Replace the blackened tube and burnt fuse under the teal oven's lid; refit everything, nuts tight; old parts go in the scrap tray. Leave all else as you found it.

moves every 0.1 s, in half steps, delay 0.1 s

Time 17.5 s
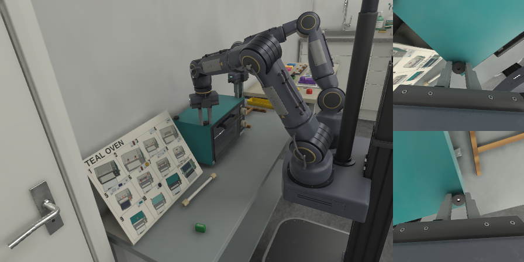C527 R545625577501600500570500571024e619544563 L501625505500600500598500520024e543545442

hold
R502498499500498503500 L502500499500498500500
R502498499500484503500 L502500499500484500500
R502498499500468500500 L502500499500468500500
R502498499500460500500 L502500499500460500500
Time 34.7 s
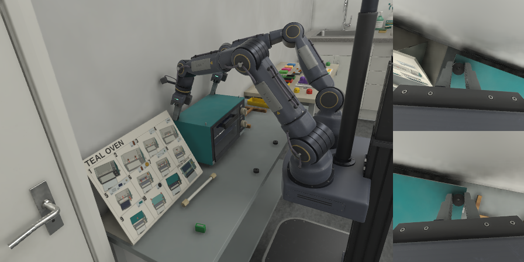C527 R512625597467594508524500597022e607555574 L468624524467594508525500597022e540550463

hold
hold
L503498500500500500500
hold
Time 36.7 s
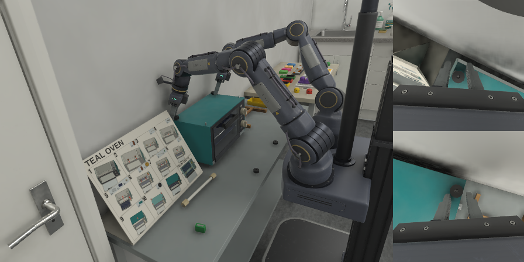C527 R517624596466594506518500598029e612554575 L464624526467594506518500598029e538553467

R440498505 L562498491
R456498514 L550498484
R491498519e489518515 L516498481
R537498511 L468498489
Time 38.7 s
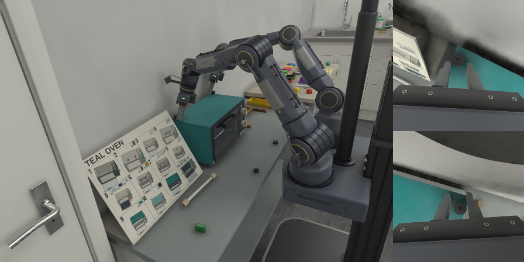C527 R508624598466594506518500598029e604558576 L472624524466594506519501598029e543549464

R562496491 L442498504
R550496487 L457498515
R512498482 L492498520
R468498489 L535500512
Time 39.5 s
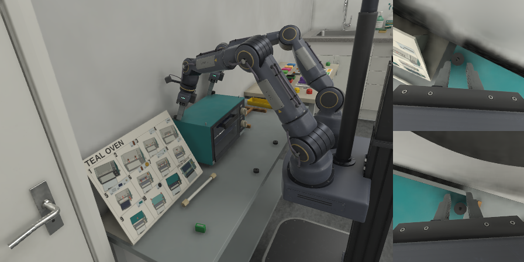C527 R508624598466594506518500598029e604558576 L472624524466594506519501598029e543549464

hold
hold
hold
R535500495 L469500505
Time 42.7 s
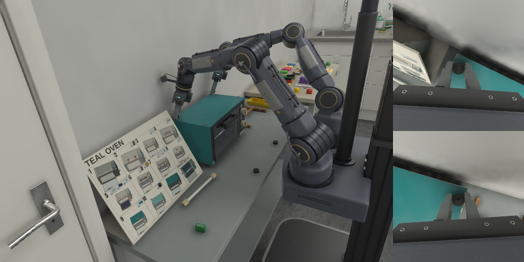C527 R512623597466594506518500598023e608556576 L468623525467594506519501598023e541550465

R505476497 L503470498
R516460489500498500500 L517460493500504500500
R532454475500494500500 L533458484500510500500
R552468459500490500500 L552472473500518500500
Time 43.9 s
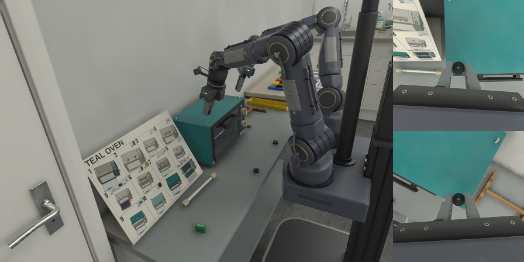C527 R545615572465594499496500600023e641541562 L505615507473594521563501577023e561538431

R558558450499480498500 L564552472499538498500
R545574459500482500500 L554568479500538497500
R534584469500484500500 L545580483502536499500
R524590476500484500500 L535590488500536500500
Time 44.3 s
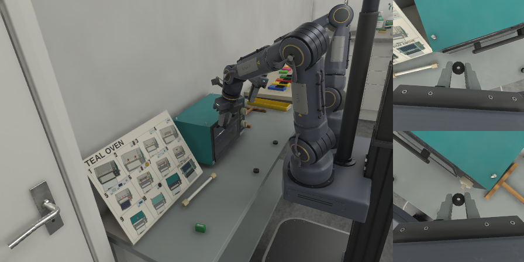C527 R558630560466594494481500598023e647540557 L521629501482594529585500553023e565538423

R518594480500484500500 L530600491500538500500
R516594481500484500500 L529606492500538500500
R516594481500484500500 L527604493500538500500
R517594483500484500500 L525594494500536500500
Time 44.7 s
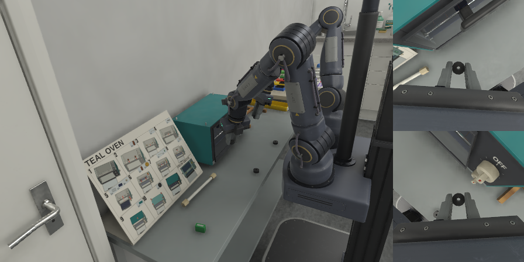C527 R562652556467594489469500595023e637543566 L527652499491594533596500526023e554540433

R515590482500484500500 L520582493500532500500
R512578486 L515572494500522500500
R509562491 L511562495500510500500
R505540497 L508546497
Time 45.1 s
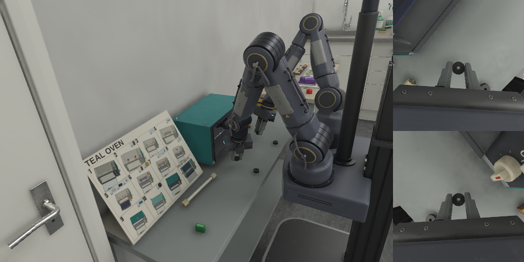C527 R565670553468594486460501592023e621549572 L531670498498594534600500507023e541546443

R502526499502500499519 L503530498501502502519
R503512500 L502514499
hold
L500500500
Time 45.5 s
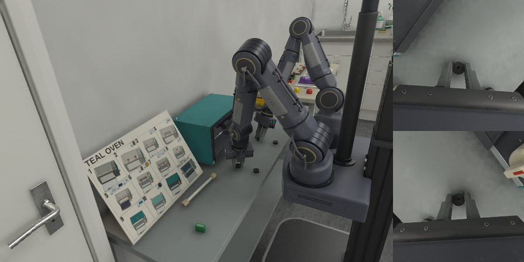C527 R565675552469594486460500592023e616550572 L532675498498594534600500505023e538548447

hold
hold
hold
hold
R499486498 L502486499
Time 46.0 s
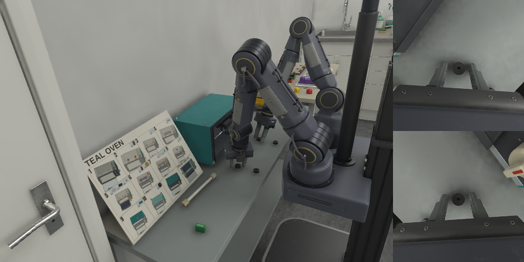C527 R565675553469594486460500592042e616550572 L532675498498594534600500505042e538548447

R499470498500498500540 L502468499498500501540
R502444499500496500540 L502444499497502500540
R503420500502496499540 L502422499496506501540
R504402499507490495540 L502404496492512503540
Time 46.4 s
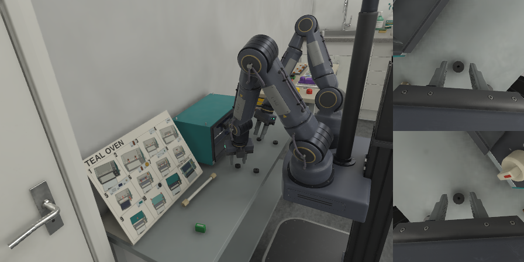C527 R565669553469594486459500591044e624548572 L532669498498594533600500505042e543545441

R504396499507484493527 L502396496490516502540
R503394500506482491500 L500394497490518502528
R500392500508482490500 L499392498490518502500
R496392505508480490500 L492394499487518502500
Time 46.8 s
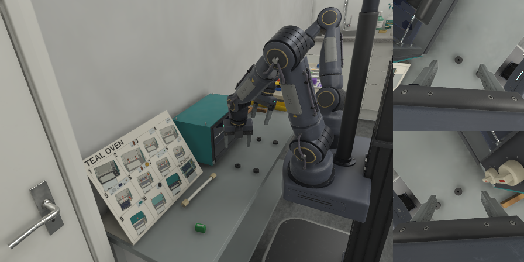C527 R566643553476596488449498586086e645541560 L532644497499597526600503492085e561539425

R488396518508478490500 L480396502487520502500
R471410539509478489500 L455408509487522502500
R455428558511478488500 L432428514485522503500
R441456573509478489500 L409454520485522503500
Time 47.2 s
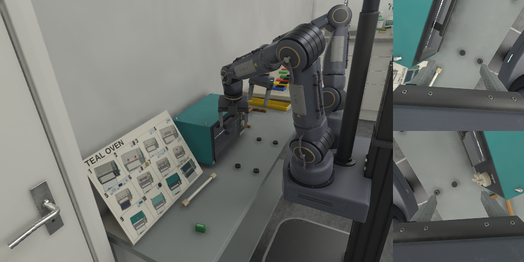C527 R563624557484598491437497577086e646540559 L527624498501598518598503479085e562539424

R432478581510478490500e423532564 L398478522485520503500
R430494585510480490500 L393494521488518504500
R433502586509482491500 L393500521488518504500
R432504584510480490500 L393504521486520505500
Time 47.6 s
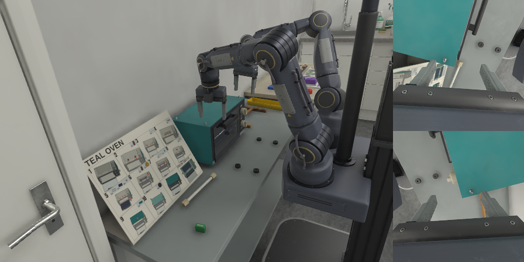C527 R549617574493600496425498566086e630546571 L505617503501600507593502463085e549542436

R434512583512478489500 L397512521486522505500
R450532562510482493500 L423532515491518504500
R469550539507488495500 L451548510493512505500
R487546519 L478544503
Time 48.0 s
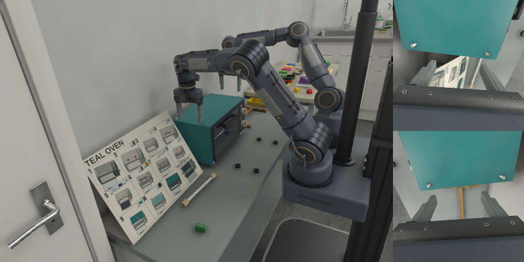C527 R535621591501600502415500553086e612556579 L484621507499600498586500450085e535550450

R496534505 L493534500
R502516499 L502516499
hold
L502500499500500500500
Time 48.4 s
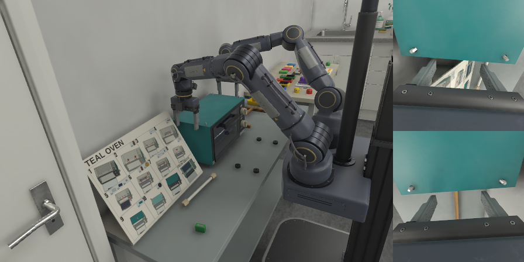C527 R533629594502600503414500551086e609559581 L480629508498600496585500448085e532553452

hold
hold
R498498494 L505498504
R498498490 L507498507
R495498486 L510498510
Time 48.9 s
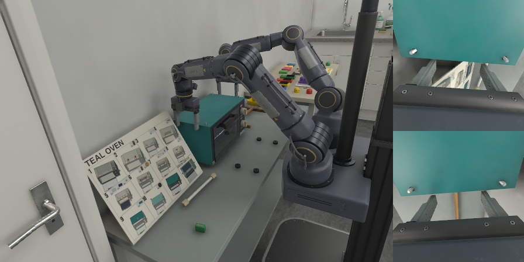C527 R532629593502600503414500551086e609559581 L481629508498600496585500448085e532553452

R495498486502500499500 L511500512
R495498486 L511500512
R493498483 L512500514502502499500
hold
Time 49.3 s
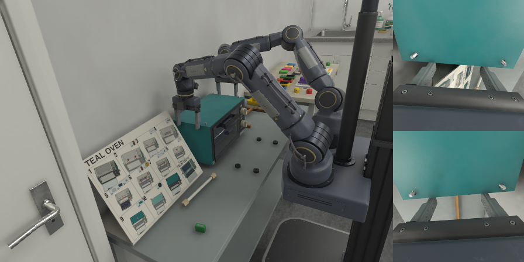C527 R532629592503600505415500552086e608559580 L482629510497600495585500448085e533553453

L512498514
R493490483 L512492514
R493484483 L512484514
R493476483 L512478514
R493474483495498503500 L513474515505502497500
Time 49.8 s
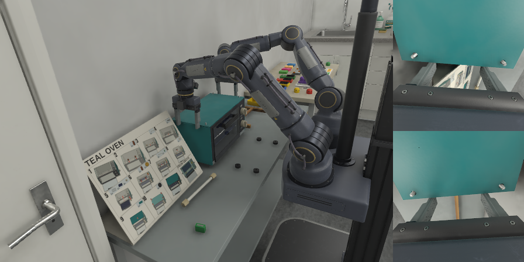C527 R532627592504600505415500552086e608559579 L482627510497600494585500448085e533553453

R493470483487498509500 L511470516514502492500
R492468481477496516500 L511468516524502486500
R491474480475496517500 L513474515527502483500
R492480481475496517500 L513480515526502484500
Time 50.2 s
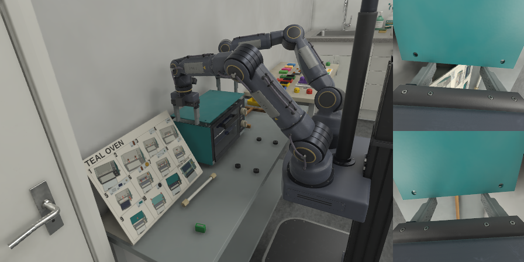C527 R532622592498600496415500552086e611559581 L482623510503600504585499448085e532553449

R492486481484496511500 L513488515518502490500
hold
hold
R503494476 L523494508
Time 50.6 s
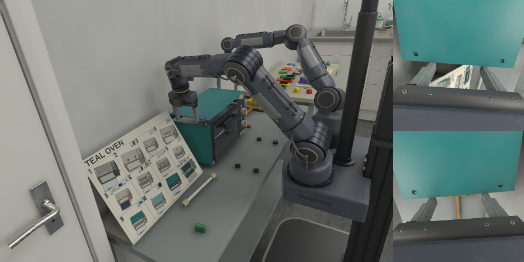C527 R532621592493599489415500552086e613559582 L482621510508599512585499448085e532553447

R519494467 L537492501
R538492454 L558490486
R558492443 L576492476
R572490435 L591490466
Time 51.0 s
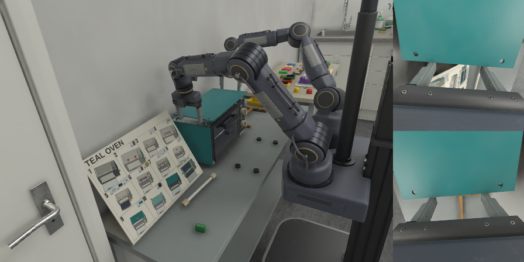C527 R537621588493599489415500552086e618556581 L487621507507599511585500448085e536550443

R578490431 L596490462
R577492429 L596492462
R577492432 L596492462
R578492431 L600492462
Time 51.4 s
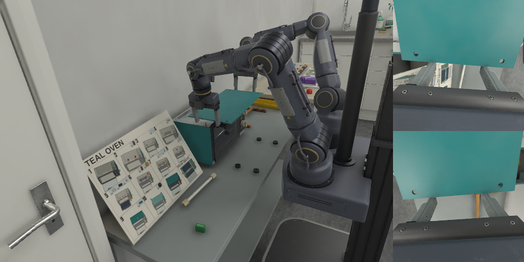C527 R555621577493599489415500552086e635547572 L505621496507599512585500448085e549542431

R582494428 L600492462
R578500431 L596500462
R572512432 L592512465
R558540443 L578540475
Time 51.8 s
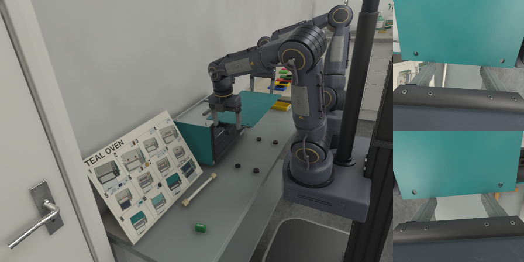C527 R575621565493599489415500552086e654539551 L526621483507599512585500448085e570539417

R538568456 L557568487
R515588470 L536588502
R500594478 L518594512
R493596483 L510594515
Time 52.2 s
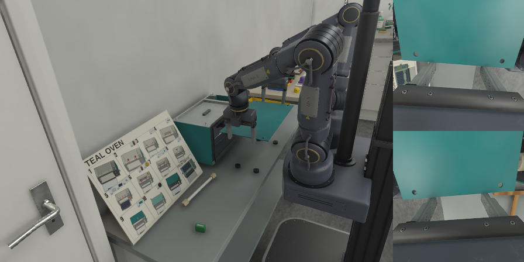C527 R584635560493599490415500552086e654539550 L534635478507599511585500448085e571539417

R490600482 L510598515
R490598482e444536588 L510596515
R490594482e440542586 L510592515
R490582482 L510582515
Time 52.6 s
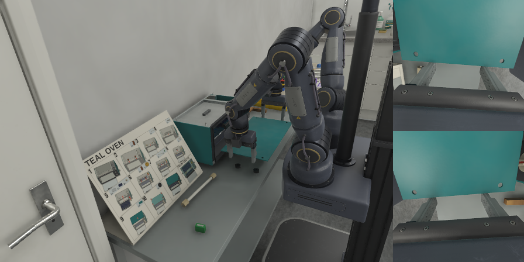C527 R584656560494599489415500552086e644544566 L534656478508599511585499448085e556541425

R490566482 L510566515
R492546481 L510548515
R490530482 L510530515
R490522482 L510522515
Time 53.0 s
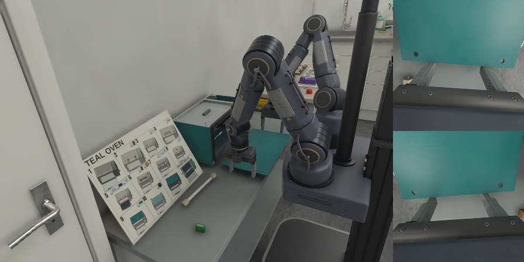C527 R584672560494599489415500552086e633550577 L534672478508599511585499448085e543546435

R492518486 L508516514
R499510496 L501510502
R505502507 L494502492
R507500510497498502500 L495500489
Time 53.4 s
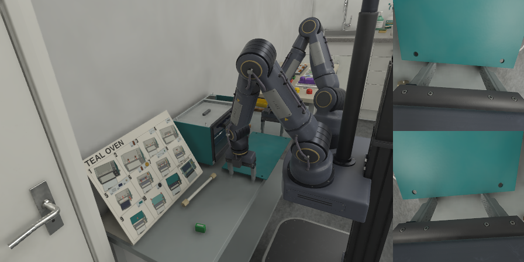C527 R584676560493599488414500552086e630553580 L534676478508599513585500447085e539548436

hold
L500498497
hold
R502496499
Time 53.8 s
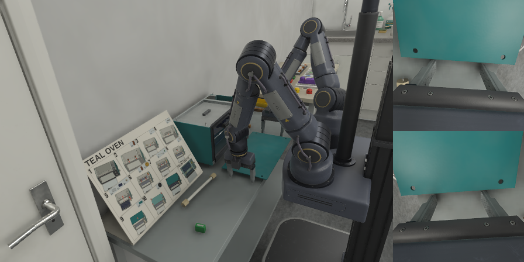C527 R584676561492599487414500551086e631553581 L533676477509599513585500447085e539548435

R502486499 L500486500
R502472499 L499472498
R497452500 L495460489
R491438501500502500460 L491454480500498500460
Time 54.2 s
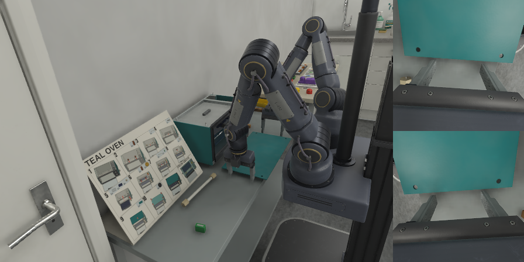C527 R584672561492599487414500551086e636550577 L533672477509599513585500447085e543546431

R487444502500512500460 L490466478499486498460
R483456504500526497460 L488484479497474500460
R474456508499534496500 L481496472497466500460
R470450509500536497460 L476496463497464500468
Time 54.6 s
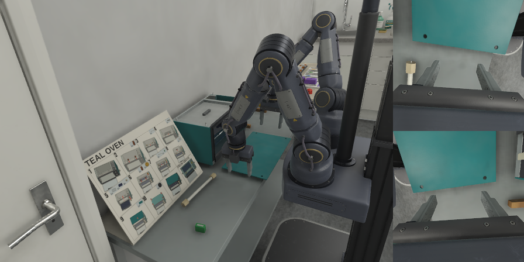C527 R581660562492599488422501562076e641546570 L530666472507599513591499459057e549543426

R467444509502536496460 L475496457496464498500
R467442509502536496470 L472496456496464498500
R467444509500536497500 L469498456496464498500
R467444509500538497500 L472498453494462499500
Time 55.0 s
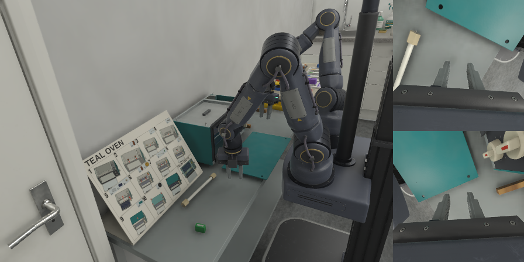C527 R574649564492599491439502579026e641544567 L524665464505599513598497482032e551543424

R467444509500536497500 L473496455496464501500
R465442510500538497500 L471496455497464500500
R467446509501536494500 L472496456497464500500
R470450509501536494500 L472496456496464501500
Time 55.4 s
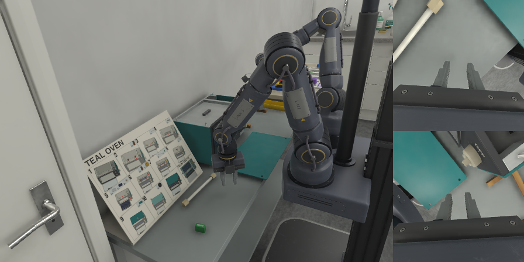C527 R565636567492600494467503594024e640543565 L517665453503599511599496514032e553543422

R470452509500536497500 L473496455496462498500
R471458508500536497500 L473498455496464498500
R471462508500536497500 L473498455496464498500
R471468508502536496500 L473496455497464500500
